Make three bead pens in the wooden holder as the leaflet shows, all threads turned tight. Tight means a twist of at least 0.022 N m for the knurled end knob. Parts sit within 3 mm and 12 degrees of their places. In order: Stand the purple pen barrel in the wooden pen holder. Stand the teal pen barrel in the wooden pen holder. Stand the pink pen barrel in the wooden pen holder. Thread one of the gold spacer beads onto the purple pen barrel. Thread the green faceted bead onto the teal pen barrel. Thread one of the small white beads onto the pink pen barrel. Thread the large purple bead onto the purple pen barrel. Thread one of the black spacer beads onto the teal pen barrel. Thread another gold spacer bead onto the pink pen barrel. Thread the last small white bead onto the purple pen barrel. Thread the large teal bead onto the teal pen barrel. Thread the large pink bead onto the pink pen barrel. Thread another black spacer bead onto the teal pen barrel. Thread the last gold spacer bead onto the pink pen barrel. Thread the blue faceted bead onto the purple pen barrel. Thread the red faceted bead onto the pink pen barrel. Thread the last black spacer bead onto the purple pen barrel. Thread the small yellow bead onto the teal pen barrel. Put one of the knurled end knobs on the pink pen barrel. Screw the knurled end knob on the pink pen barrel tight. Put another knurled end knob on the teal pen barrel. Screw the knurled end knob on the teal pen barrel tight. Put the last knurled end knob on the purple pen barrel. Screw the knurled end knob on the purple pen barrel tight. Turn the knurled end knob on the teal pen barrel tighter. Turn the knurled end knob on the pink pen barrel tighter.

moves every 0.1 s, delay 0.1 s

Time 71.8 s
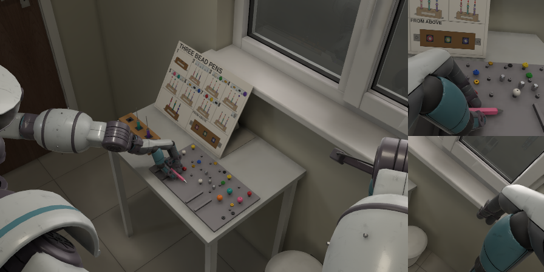C542 R591664379500600500564501577119t521486652i530630654m506630655e521624259 L479771505546581464441497419000t522457653i524429655m509447589e324714505

Lt500493498i501506498m500500496
Lm500500496
L500500500m500500496
L500496500m500500496
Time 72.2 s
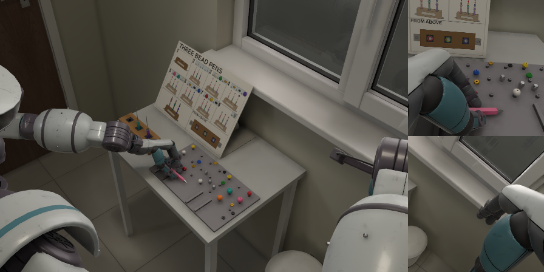C542 R591664379500600500564501577119t521486652i530630654m506630655e521624259 L479771505546581464441497419000t522456653i525429655m509446585e324714505

L500491500t500494499i501505499m500500496
L500486500t500497499i500503499m500499498
L499483500501501500500m500499501
L495480503503505501500m500499503
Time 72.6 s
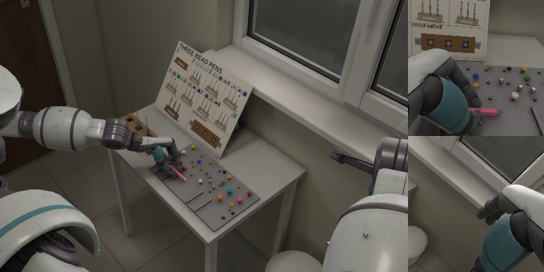C542 R591664379500600500564501577119t521486652i530630654m506630655e521624259 L479767505546581464441498419000t521456653i524428655m509446581e324713506

L491478507505510502500t501497499m500500503
L487480511508514503500
L484485511509516504500
L483487511510516505500t501495499i501504499
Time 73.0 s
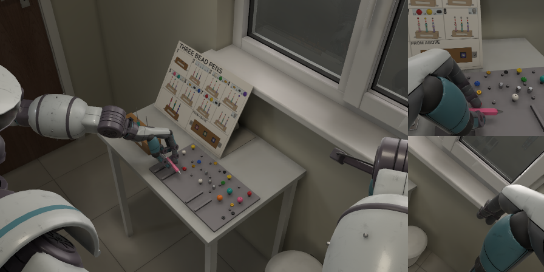C542 R591664379500600500564501577119t521486652i530630654m506630655e521624259 L475759508538586466430503428000t522457653i524428655m509446584e321705510

L483488512510516505500i501505499m500500499
L484488511510517505500t501494499m500499498e494470510
L483488511510517505500t501494498i501506498m500499497
L484487511510517505500m500499497
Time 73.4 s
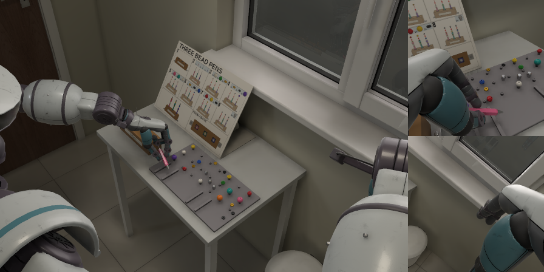C542 R591664379500600499564501577119t521486652i530630654m506630655e521624259 L468755512525592471415506447000t522456653i525429655m509445582e318693514

L483488511510517505500t501493498i501507498m500500497
L483488511510517504500m500500498
L483489511509516505500
L483489511509516505500
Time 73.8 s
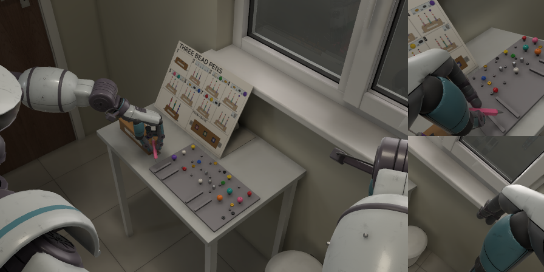C542 R591664379500600500564501577119t521486652i530630654m506630655e521624259 L460750517514597481405507469000t522456653i525429655m509445579e315684516

L484489511510516504500
L483491512510517502500
L483492513510517501500t501494499i500505499
L483494515510517500500t501495499m500500501
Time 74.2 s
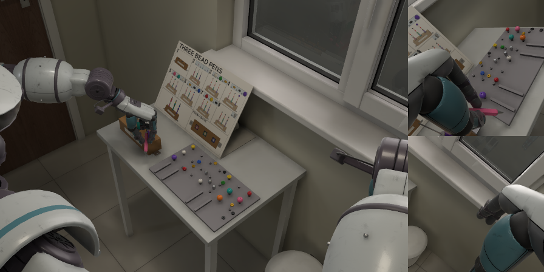C542 R591664379500600500564501577119t521486652i530630654m506630655e521624259 L453746522506600493400506493000t522456653i525429655m509444579e312679516

L483497516510516498500t501497499i500503499m500500503e489491497
L484499517510516496500m500501504
L484500517510516495500m500501504
L483500518509516495500t501495499i500504499
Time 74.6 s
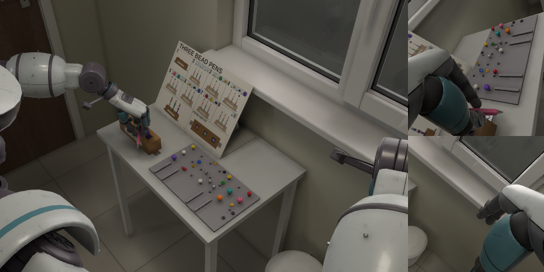C542 R591664379500600500564501577119t521486652i530630654m506630655e521624259 L447745529510599506402509517000t522456653i524429655m509445582e307676514

L484500518509516495500i501505498m500500501
L484501519510516495500t501494499i501506498m500499499
L484501518510517494500i501507498m500499497
L484501518509517494500t501493498
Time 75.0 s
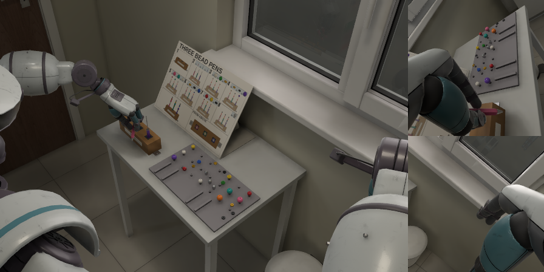C542 R591664379500600500564501577119t521486652i530630654m506630655e521624259 L440745537520597516409512540000t522454653i525432654m509445583e302676512

L483501519509516495500t499496499m500500497
L483502519510516495500t498502501i499496502m500501512
L487501515508513495500t499499501i500500501e495499497
L494501508504507498500t499498501i500502501
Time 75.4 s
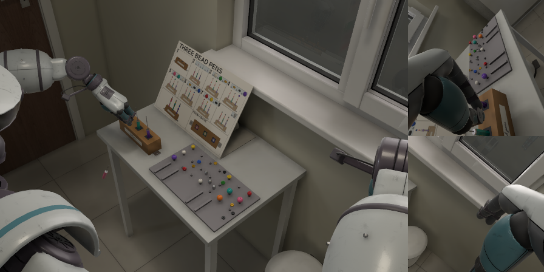C542 R591664379500600500564501577119t521486652i530630654m506630655e521624259 L434745545532592523422512561000t522452653i525432655m509446587e298677509

Lt500498500
Lt500496499i500504499m500500499
Lt501492497i502509497m500501496
L500500500t501493498i501506498
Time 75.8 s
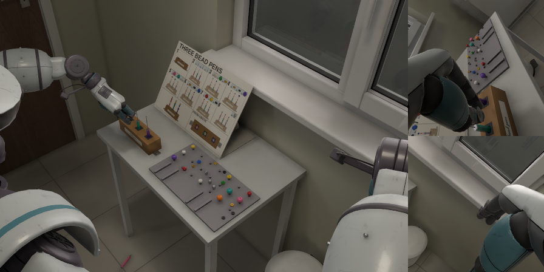C542 R591664379500600500564501577119t521486652i530630654m506630655e521624259 L433745546534591523424511564000t521451653i525434655m509446592e298676509

Lt500496499i500503499m500500496
Li500503499m500500496
hold
Lm500499497
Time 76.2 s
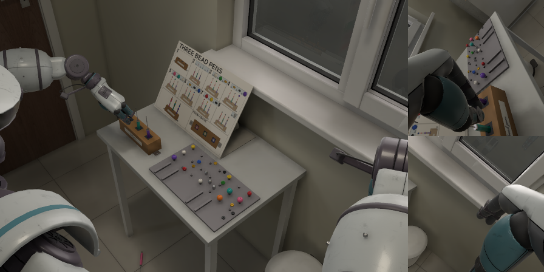C542 R591664379500600500564501577119t521486652i530630654m506630655e521624259 L433745546533591523424511564000t521450653i525434655m509446588e298676509

L500497500498500503500
L501494501496501506500
L503491502493501510500t501497499i501503499
L503489502490501514500
L503487502489501517500
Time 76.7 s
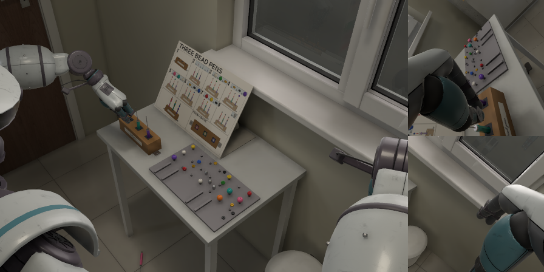C542 R591664379500600499564501577119t521486652i530630654m506630655e521624259 L433743546527595518424509564000t521450653i525434655m509445585e301676511

L503487502489501517500t500497499
L503489502491501514500
L502491502493501511500
L501495501496500507500
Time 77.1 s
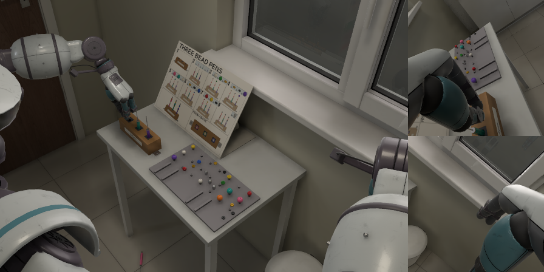C542 R591664379500600499564501577119t521486652i530630654m506630655e521624259 L434738546507600504424503565000t521450653i525434655m509445585e313675517

hold
L500500500500500501500
Lt500498499
L500500499
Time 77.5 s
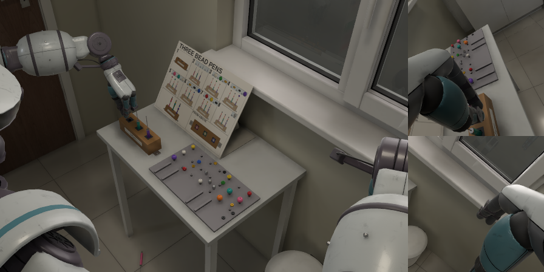C542 R591664379500600499564501577119t521486652i530630654m506630655e521624259 L434737546500600500424500565000t521450653i525434655m509445585e317675518

L493501497500497500500
L484503495500492500500i500502500e478493493
L472505491499487499500e462490486
L464507488499483499500t500497499i500502499e452489480
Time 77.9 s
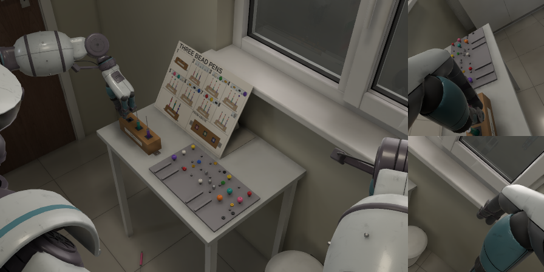C542 R591664379499600500564501577119t521486652i530630654m506630655e521624259 L431737545500600500421500561000t521451653i525434655m509445585e313674517

L459508486499480499500e446486475
L459508486499480498500
L459508486499480498500
L459508486499480498500
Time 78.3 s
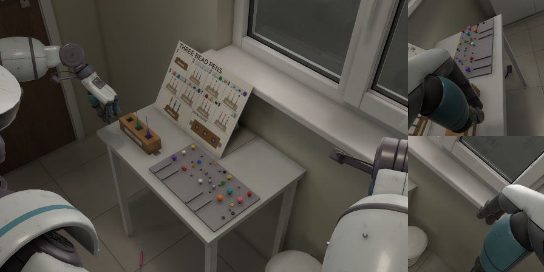C542 R591664379500600500564500577119t521486652i530630654m506630655e521624259 L416740540501600500408501539000t521450653i525434655m509445585e293669508

L459508486499480499500
L459508486499480499500
L460508486500480498500
L460508486500481498500
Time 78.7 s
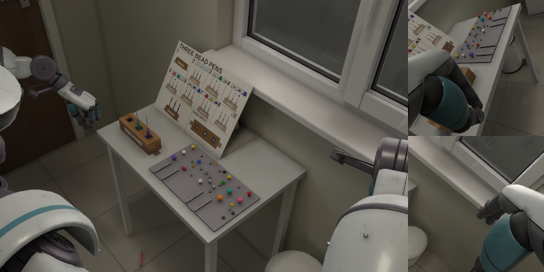C542 R591664379500600500564500577119t521486652i530630654m506630655e521624259 L399743535503600499401503511000t521450653i525433655m509445585e275660495

L466507488499484499500
L475505491499488499500
L486504495500493499500
hold
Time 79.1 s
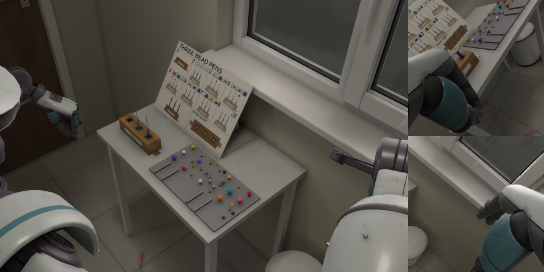C542 R591664379500600500564500577119t521486652i530630654m506630655e521624259 L386746530505600500401505488000t521450653i525433655m509445585e264650484

hold
hold
hold
Lt500502500i500496501m500500501
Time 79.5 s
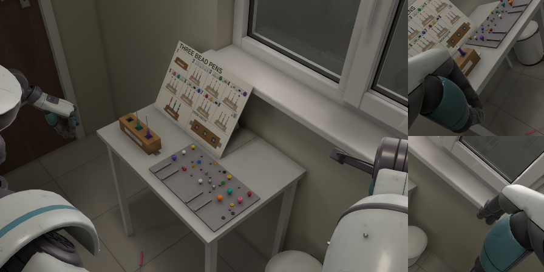C542 R591664379500600500564501577119t521486652i530630654m506630655e521624259 L384747529505600500401505486000t521450653i525433655m509445585e263649482

Lt500516503i498477504m500501502
Lt498539504i497458503m500501505
Lt501548502i497445497m500500506
Lt501544497m500500506
Lt502531495i500477495
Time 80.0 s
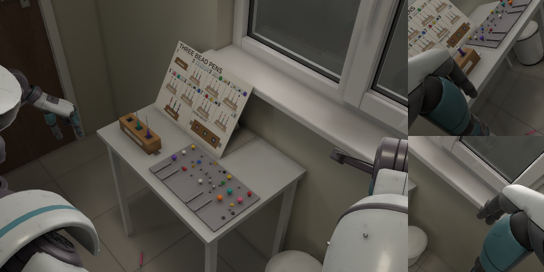C542 R591664379500600500564501577119t521486652i530630654m506630655e521624259 L384747529505600500401505486043t520484657i522394658m509446589e263649482

Lt500517496
Li500497499
hold
hold
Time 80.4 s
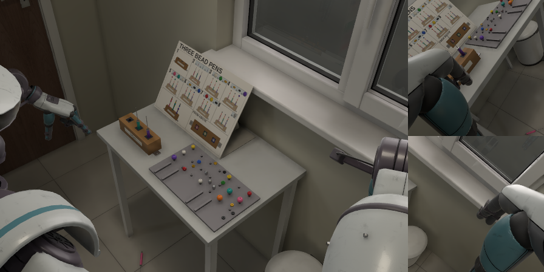C542 R591664379500600500564501577119t521486652i530630654m506630655e521624259 L384747529505600500401505486085t521514652i522372653m509446593e263649482

R500502500 L500501500
R500505500e500503500 L499505500e500503501
R500509500e500507501 L499509500e501506501
R500513500e500510501 L500513500e502509502
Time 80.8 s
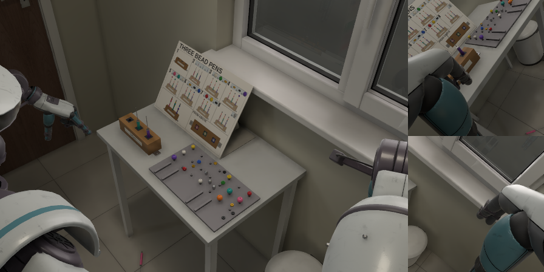C542 R591665379500600500564501577119t521486652i530630654m506630655e521625259 L384748529505600500401505486085t521514652i522371653m509446593e263650482

R500516500e500512501 L500516499499500501500e502511502
R500518500e499513501 L500518500e502512502
R500522500e499516501 L499522500e502515502
R500525500e499516501 L500525500e502516502
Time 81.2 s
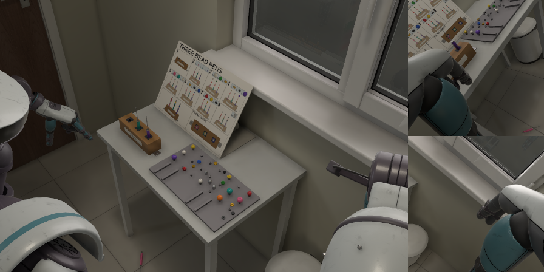C542 R591671379500600499564501577119t521486652i530630654m506630655e521629259 L384754529504600499401504486085t521514652i522371653m509446593e264654483

R500525501e499515501 L500524500e502516503
R500522500e499514501 L500523500e502515502
R500518500e499514501 L500518500e501514501
R500518500e499513501 L500518500e501514501
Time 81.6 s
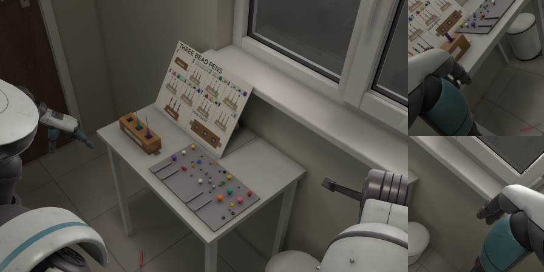C542 R591681380500600499564501577119t521486652i530630654m506630655e520636259 L384764529504600499401504486085t521514652i522371653m509446593e264661485

R500518500e499513502 L500518500e501513501
R501520500e499515502 L500520500e502514502
R500521500e499517502 L500522500e502516502
R500523500e499517501 L500523500e502517502
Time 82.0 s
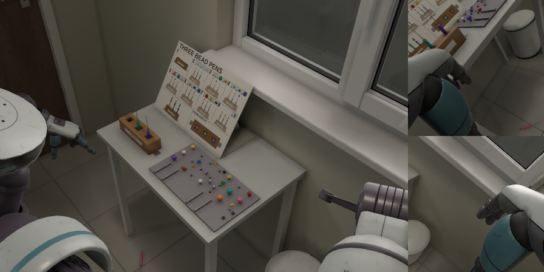C542 R591690379500600499564501577119t521486652i530630654m506630655e520641259 L384772529504600499401504486085t521514652i522371653m509446593e265666485

R500521500e499515501 L500521500e502516502
R500519500e499514502 L500518500e501514501
R500520500e499515502 L500520500e502515502
R500521500e499516502 L500522500e502516502
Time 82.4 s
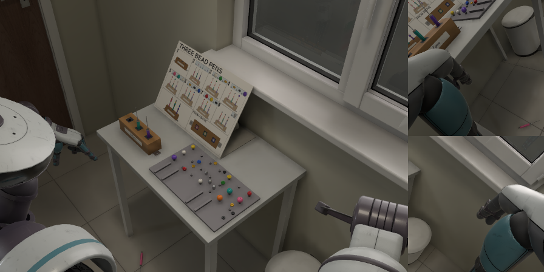C542 R591698379500600499564501577119t521486652i530630654m506630655e519648259 L384781529504600499401504486085t521514652i522371653m509446593e266673486

R500522500e499516502 L500522501e502516502
R500522500499500501500e499516502 L500521501e502515502
R500521500e499516503 L500521500e503515502
R501522500e498518502 L500523500e503516502
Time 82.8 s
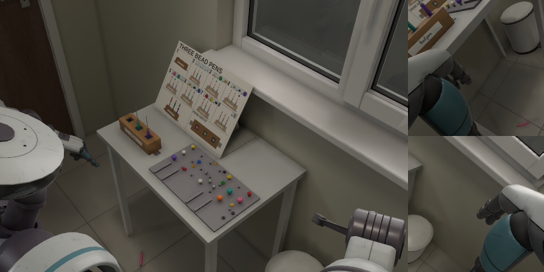C542 R591707380499600499564502577119t521486652i530630654m506630655e518654260 L384790529504600499401504486085t521514652i522371653m509446593e267679487

R501525500e498519501 L501525500e503518503
R500523501e498518501 L500522500e503516502
R500522501e497517501 L500522500e503515502
R500521500e497519502 L499522500500499500500e503515502
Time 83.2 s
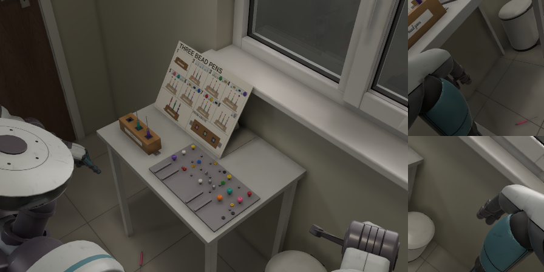C542 R591717380499600499564502577119t521486652i530630654m506630655e518661261 L384799529504600499401504486085t521514652i522371653m509446593e268686488

R500524500e497520501 L500524500e503517502
R500524500e497520501 L500524501e504517503
R500523500e497519502 L500523500e504516503
R500522500e497520502 L500523500e504516502
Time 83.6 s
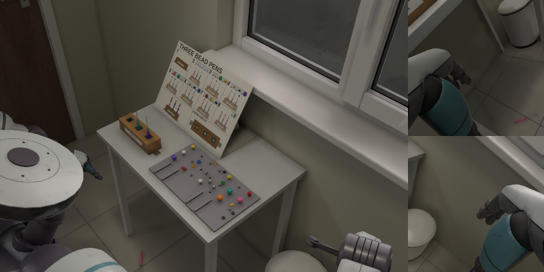C542 R591725380499600499564502577119t521486652i530630654m506630655e517669262 L384807529504600499401504485085t521514652i522371653m509446593e270693489

R500522500e497521502 L501522500e504517502
R500523500e497521502 L500523500e504517502
R500522500e497520502 L500522500e503516501
R500522500e497520502 L500522500e504517502
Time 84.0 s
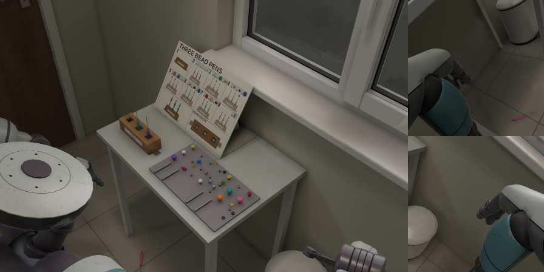C542 R591734380499600499564502577119t521486652i530630654m506630655e515677262 L384817529504600499401504485085t521514652i522371653m509446593e271699490

R500521500e497520502 L501521500e504517502
R500522500e496521501 L500521501e503516501
R500522499e496521501 L500522501e503517501
R500522499500500500500e496521501 L500523500e503518501
